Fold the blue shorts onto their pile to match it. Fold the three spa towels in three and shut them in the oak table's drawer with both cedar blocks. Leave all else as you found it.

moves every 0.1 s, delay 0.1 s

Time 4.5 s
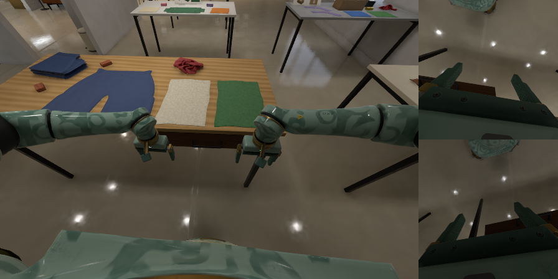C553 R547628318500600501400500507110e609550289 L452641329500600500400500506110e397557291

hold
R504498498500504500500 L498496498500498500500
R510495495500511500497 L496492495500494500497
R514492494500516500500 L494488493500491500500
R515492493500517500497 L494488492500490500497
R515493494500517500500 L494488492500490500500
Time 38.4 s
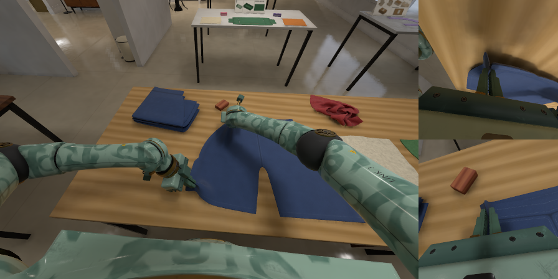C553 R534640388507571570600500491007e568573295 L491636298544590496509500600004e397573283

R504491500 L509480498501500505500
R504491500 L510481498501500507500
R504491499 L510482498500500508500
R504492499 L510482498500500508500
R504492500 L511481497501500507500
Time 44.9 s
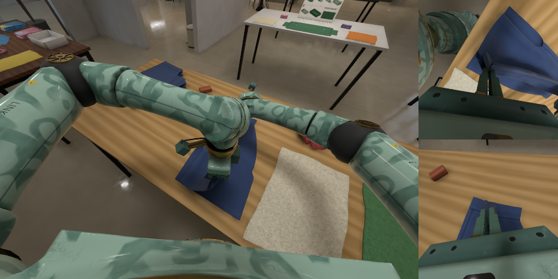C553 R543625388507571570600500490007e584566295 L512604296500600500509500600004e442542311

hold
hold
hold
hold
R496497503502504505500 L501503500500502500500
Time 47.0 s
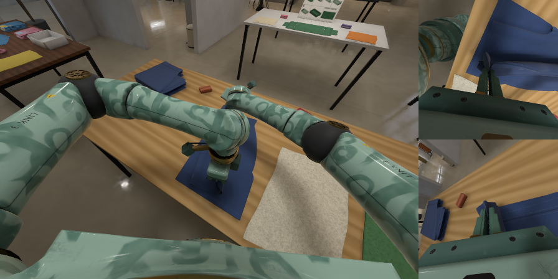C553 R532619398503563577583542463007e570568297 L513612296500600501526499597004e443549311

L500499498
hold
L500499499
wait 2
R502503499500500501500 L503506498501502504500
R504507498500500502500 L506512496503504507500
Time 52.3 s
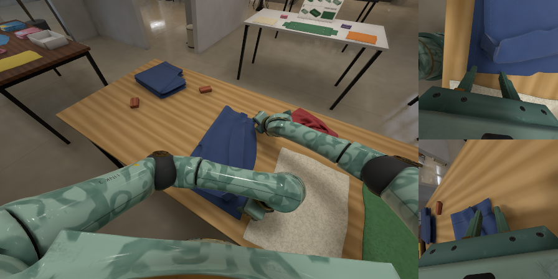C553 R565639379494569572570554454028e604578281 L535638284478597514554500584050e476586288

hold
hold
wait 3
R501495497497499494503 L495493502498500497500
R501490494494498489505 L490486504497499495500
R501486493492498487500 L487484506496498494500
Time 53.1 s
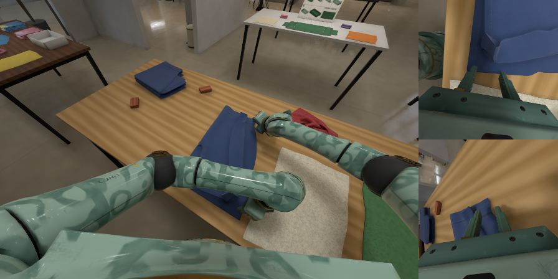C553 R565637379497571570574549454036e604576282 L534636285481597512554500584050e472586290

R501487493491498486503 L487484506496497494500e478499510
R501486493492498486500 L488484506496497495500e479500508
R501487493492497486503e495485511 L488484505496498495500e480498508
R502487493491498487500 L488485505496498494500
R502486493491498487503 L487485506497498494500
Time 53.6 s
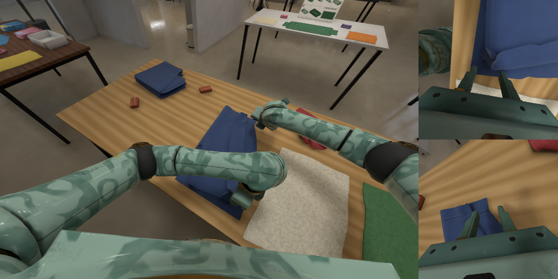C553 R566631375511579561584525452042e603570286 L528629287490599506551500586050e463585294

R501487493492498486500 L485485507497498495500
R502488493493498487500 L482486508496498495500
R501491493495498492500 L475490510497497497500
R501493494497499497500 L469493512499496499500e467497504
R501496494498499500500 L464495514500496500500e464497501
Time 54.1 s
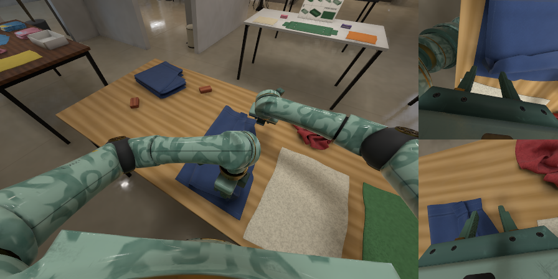C553 R566625372526582551589501454045e599565290 L518621291500600500547500588050e449583297

R501497494498499501500 L461496515500496501500e461496499
R501497494499499501500 L459496515500496501500e460495497
R501497494499499501500 L459496516500496501500e460495495
R501497494499499501500 L460497516500496500500e461495492
R501497495499499500500 L460497516500496500500e462494490
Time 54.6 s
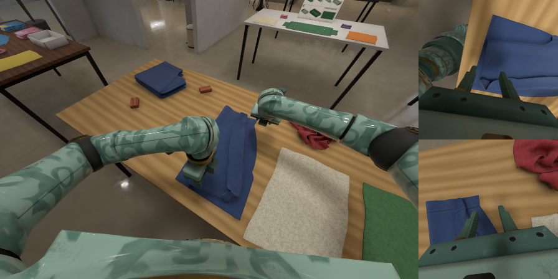C553 R567623369525583549589500455045e602564289 L498619299500600500540500592050e428582296

R500497494499498500500 L459496516500496501500e463494488
R501497494498498501500 L459496516500496501500
R501497494 L459497515500496501500
R501497494499499500500 L459497516500496501500
R500497494499499500500 L459496516500496500500
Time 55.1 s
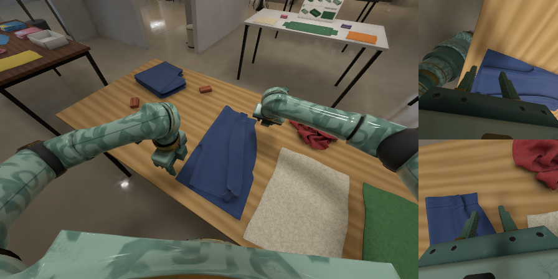C553 R568622366522585548591500458045e605563288 L476617307500600500533500594050e408578288

R501497494499499501500 L459496515500497500500e473494481
R501497494499499501500 L459496515500496501500e476494481
R501498494498498501500 L460497516500496501500
R501497494 L460496516501496500500
R501498495499499500500 L462496514501496500500
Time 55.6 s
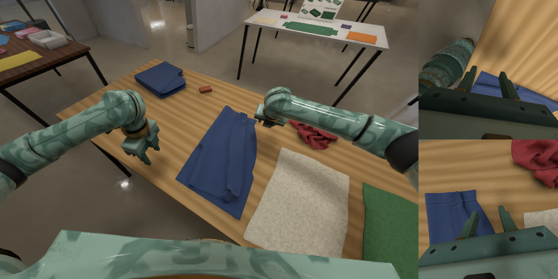C553 R568621363520586547592500460045e608563287 L454615316500600499526501596050e393574278

R500498496 L476497509
L492499503
L500500500
hold
hold
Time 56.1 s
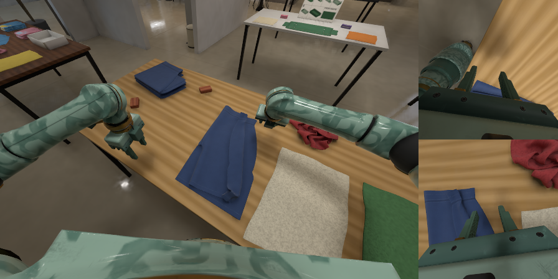C553 R568620361520586546592500461045e609562286 L443614319500600500523500597050e388571274

hold
hold
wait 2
R495499505501500500503 L517500492500498500500
R490499512503501499505 L534501485499495500497
R489500515504501498500 L541501483499494500500
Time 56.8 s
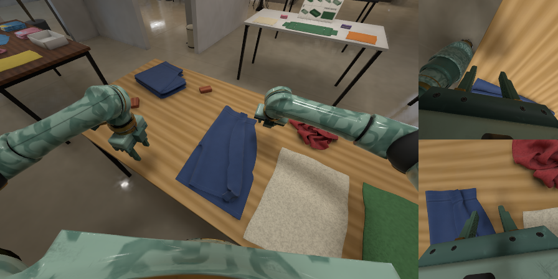C553 R567620363520586547592500461045e608562287 L448614317500600500521500598050e389571275

R489500514504501498507 L540501483500494500500e522509518
R489500514504500499500 L540501482500494500500e525509519
R489499514504500499503 L540501482500494500497e527506520
R489500514504501498500 L540501483499494500500e528504520
R488500514504501498503 L540501483499494500500e530504520
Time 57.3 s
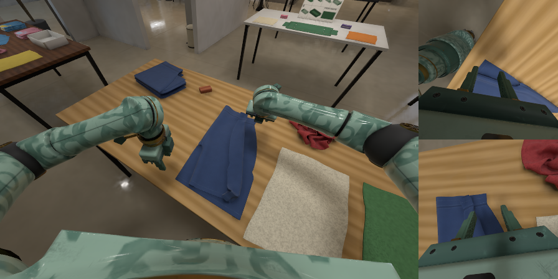C553 R560620372524581553591500459055e598564292 L472615308499600500508500600044e404575288

R488500514503501499500 L541501482500494499500e533504519
R489499514504501499500 L540501482500494499496e534503517
R489500514504500499500 L540502482500494500500e536503515
R489503514504500498500 L539504482500495500500
R490506515 L538508482500495499500
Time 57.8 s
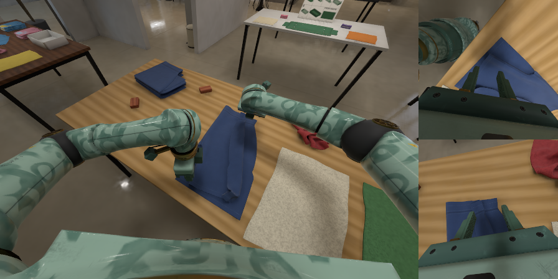C553 R554621379527577558591500458058e587565295 L494617299499600500497500600040e423577297

R490509515501500500503 L537512482499495499500
R491511516 L536514481499496499500e536514499
R491513517 L535515481500496500497e536516495
R491514517 L535516481500495500497
R492512516 L533516482500495499500
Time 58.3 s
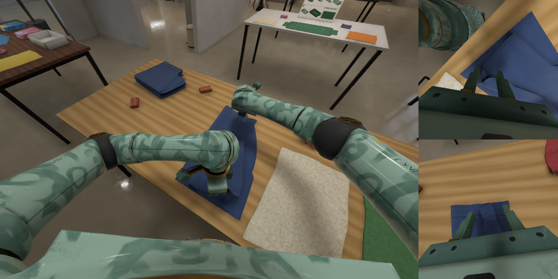C553 R549628388527577558591500458061e571566298 L513625290499600499488501599037e443583297

R495507510 L520510489
L507503496
hold
hold
hold
hold
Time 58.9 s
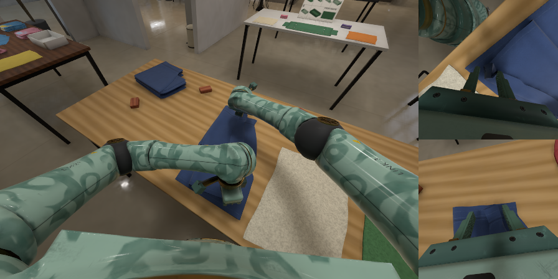C553 R548630391527577558591500458061e565566298 L519628287500600499486501599037e448585296

R500504499502500499500 L499506500500500500503
R500509499503499498500 L499513501
R499511500504498498500 L500516501
R499511500504498498500 L500516501e498514489
R500511500504498498500 L500516501
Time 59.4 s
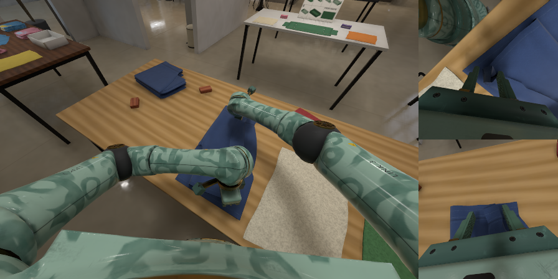C553 R548634391527573563592500460061e564569296 L518634288500600499486501599040e447590292

R501511500504498498500 L499516501501500500500
R500511500504498498500 L499516501
R500510499503499499489 L499515501501500500495
R502506499502500499500 L500509501
R503501498501500499481 L500503500500500500492
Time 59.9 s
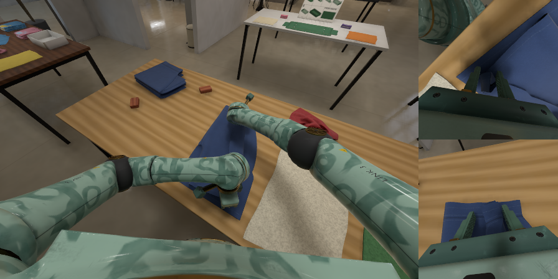C553 R548639391528569567592500462050e563572295 L518641288500600500486500599035e447594289

R504499498
R505499498500500500490 L500499499500500500493
R504499498
R503499498500500500490 L500500500500500500493
R504498498 L500500500
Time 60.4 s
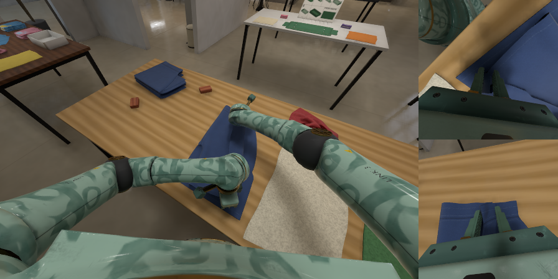C553 R550639390528568567592499462021e567573295 L518641288500600500486500599013e447594288

R504498498500500500490 L500500500500500499495
R503497498
R503497498500500500494 L500499499500500500495
R503497499500500500495
R504498499
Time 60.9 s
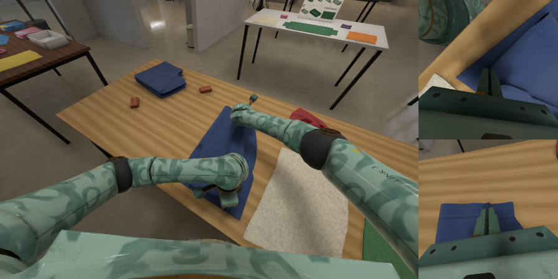C553 R552638389528568568593499462005e570572295 L518641288500600500486500599003e446594288

R503498499 L500500500
hold
R499499499500500500490
hold
R500499500
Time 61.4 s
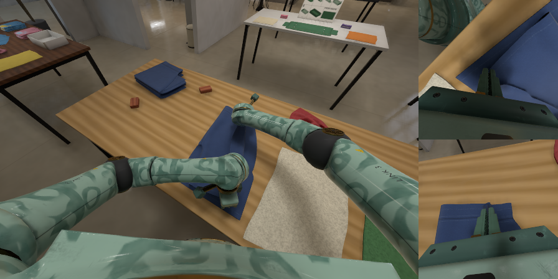C553 R552638389528568567592499462004e572572295 L518641288500600500486500599003e447594288

R500499500
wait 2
R499496501 L497488500
R497494502 L494476501
R496492502500499501500 L492471501
R496492502 L492471501e496483515
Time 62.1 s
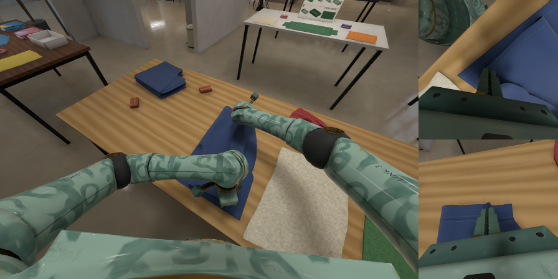C553 R552636390528568567593499462004e571571295 L516635289501600500486500599003e445589293

R497492502 L493471501e497481515
R496493502 L493472501e497479515
R496493502 L491472502e495477515
R496493502501500500500 L490473503e494477514
R496492503502500501500 L488474505500498501500e491477513
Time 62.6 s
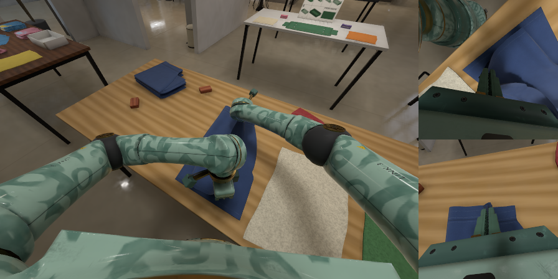C553 R550633391527569568593500463004e571570296 L513621289500600500486500599003e443581299

R496492503503501503500 L487475506500496501500
R495492503503501503500 L485477507499496500500
R495492503503501503500 L483478509499495500500
R494492503503501503500 L483479509500495500500
R495492503503501503500 L484478509500495500500
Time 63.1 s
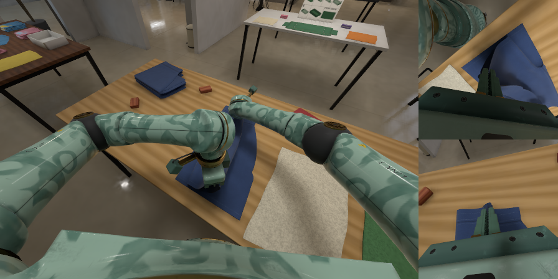C553 R547629393525566570592506461004e571569297 L504607294500600500479500598003e434567305

R495492503504501503500 L484478508500496501500e484481504
R494493503504501503500 L483478509500496501500
R495493503503501503500 L483479509500495500500
R495492503503501503500 L483478509500495500500
R495492503503501503500 L483478509500495500500
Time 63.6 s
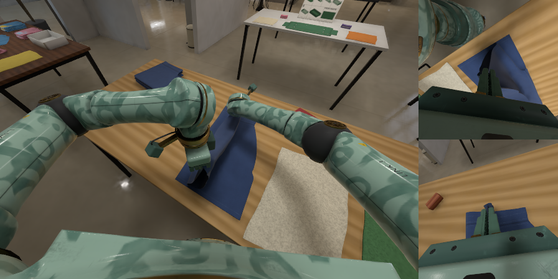C553 R544625395523564573591513460004e570568297 L496597298500600500471500596003e426558306

R495492503503501503500 L483478509500495501500
R494492503503501503500 L483480509500496501500
R493492504503501503500 L482482510500496500500e483487496
R493491504502501502500 L480485511e483492494
R493491505 L479488512e480493492
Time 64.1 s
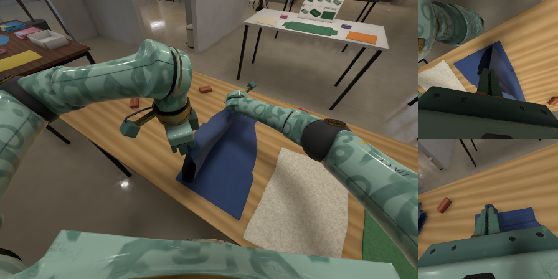C553 R541621397521561576589520459004e569567298 L486585304501600500463500593003e414547304

R493490505 L478490513e480494491
R492490505 L476492513e480496490
R492490505 L476493514e482497490
R492489505 L477493514e484497490
R491489505 L477493514e485497490
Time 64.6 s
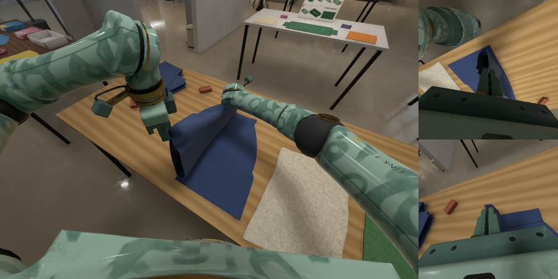C553 R537616399521561576589521459004e564564298 L475581310501600500463500593003e406546300

R492490505 L478493512e485497490
R495494503 L486496508
L495498502
R501499500501500500500
L501499499
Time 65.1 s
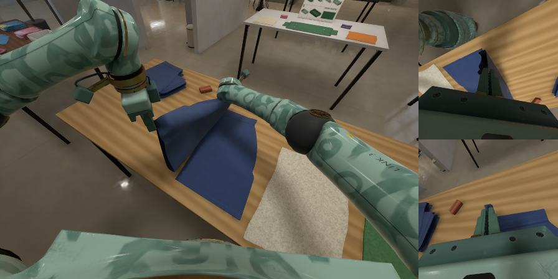C553 R534613401521561576589521459004e559562299 L466578315500600500463500593003e400545295

hold
hold
hold
hold
hold
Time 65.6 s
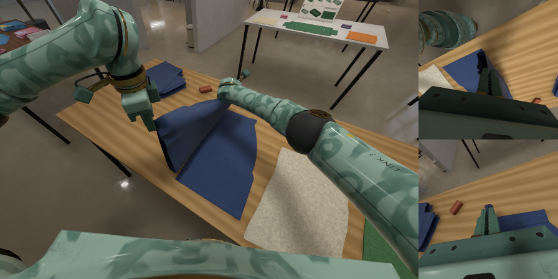C553 R534613401521561577589521459004e559562299 L466579315500600500463500593003e400545296

hold
hold
hold
hold
hold
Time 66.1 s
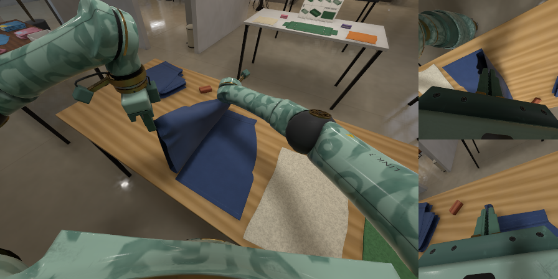C553 R534613401521561577589521459004e559562299 L466579315500600500463500593003e400545296

hold
hold
hold
hold
hold
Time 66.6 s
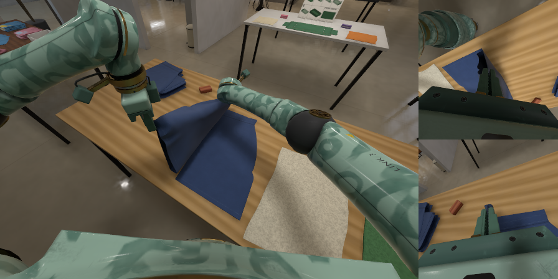C553 R534613401521561577589521459004e559562299 L466579315500600500463500593003e400545296

hold
hold
hold
hold
hold
hold
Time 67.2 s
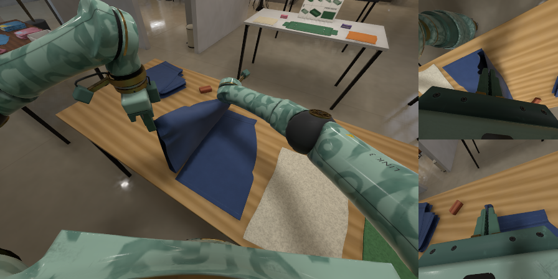C553 R534613401521561577589521459004e559562299 L466579315500600500463500593003e400545296

hold
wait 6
R502503499 L505507496
R503507499 L510514493500499500500
R504509499 L512517492
R504508498 L513516492500500501500
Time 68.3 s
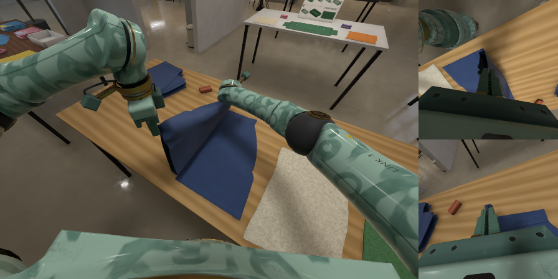C553 R535615401521561577589521459004e559563298 L469583314500600500462500593003e401547296

R505507497500500501500 L514517490
R505506497500500502500 L514516490501501501500
R506506497500500503500 L514516489501501502500e513514505
R506506496500501503500 L515516489501501502500
R506506496500501503500 L516516489502502502500
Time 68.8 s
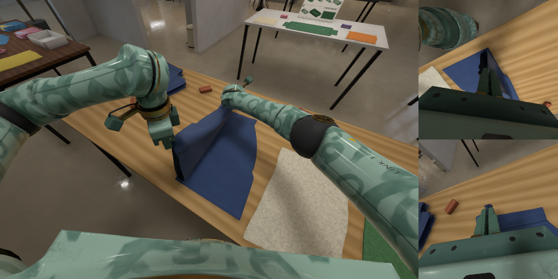C553 R538619400520561576588524458004e563566298 L477593309497600501464498593003e409555300

R506506496 L516516489
R507506497500500502500 L515516489501501502500
R506506497500501503500 L515516489501501502500
R507506496500501503500 L515515489502502502500
R506506496501500503500e511501500 L515515489
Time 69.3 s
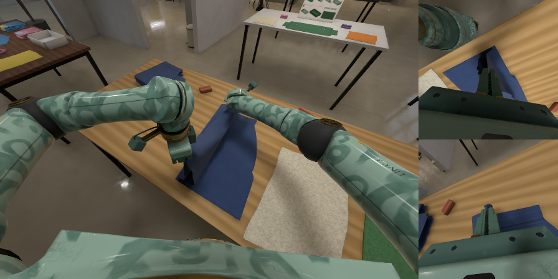C553 R541622398518562576586527457004e567567297 L485601304493600504466494594003e416559303

R506506496501500503500 L516516489501501502500
R506505497500501503500 L516516489501502502500
R507506497 L515516490501502502500e519514501
R506506496500501502500 L515516489501501501500
R506506496500500503500 L515516489502501501500
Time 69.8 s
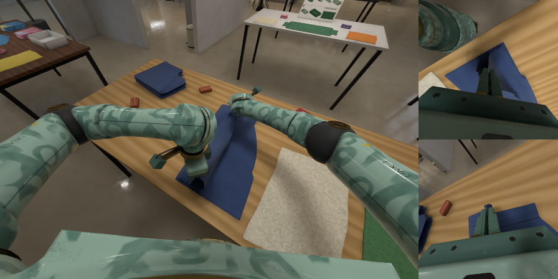C553 R544626397516563576585531457004e572568297 L493610298490599505469492595003e427564304

R507505496500500503500 L515516489502502502500
R507506496500500504500 L515515489501502502500
R507506496501500505500 L515515489501501502500
R507506496501500505500 L514515490501501502500
R507506496500500505500 L514515489501502502500e518513495
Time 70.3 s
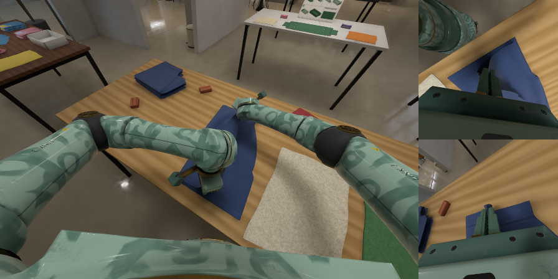C553 R548629395511563577582538457004e578570295 L501619293486599508472488595003e438570304

R507506497500500505500 L514514489e518514494
R506506497500500505500 L514514489501501501500e518512495
R507506496500500505500 L514515489502502502500e519510495
R507505496500500505500 L514515489e519510493
R507506496501500505500 L514514489501501502500e518510492
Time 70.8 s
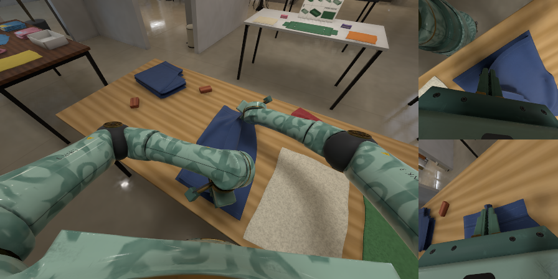C553 R552633393505564576578546457004e585572293 L509628287482598511476485596003e450577301

R506506496501500505500 L513514489501501502500e518511492
R507506496500500505500 L514515489501502502500
R507506496500500505500 L514515489501502502500
R508506496500500505500 L514514489501502502500
R507506496500500505500 L514514489501502501500
